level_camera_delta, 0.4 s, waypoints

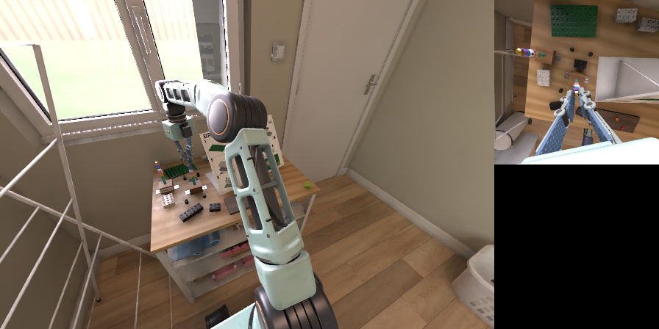R -252 413 574, 0 100 0, 62 0 79, 12. Base. Camera 597, 0 60 80, 100 0 0

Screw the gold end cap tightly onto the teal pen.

R500498500500501500497 B500500500
